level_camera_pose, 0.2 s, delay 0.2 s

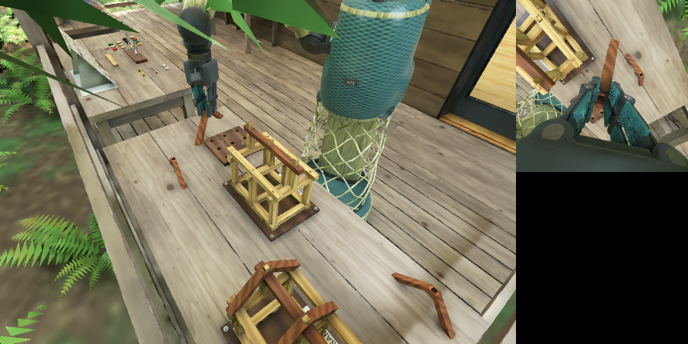R -158 438 746, 0 100 -1, -95 0 32, 18. Base. Camera 743, 0 69 72, 100 0 0
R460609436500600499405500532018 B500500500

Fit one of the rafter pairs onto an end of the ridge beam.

R478605435500600499419501559010
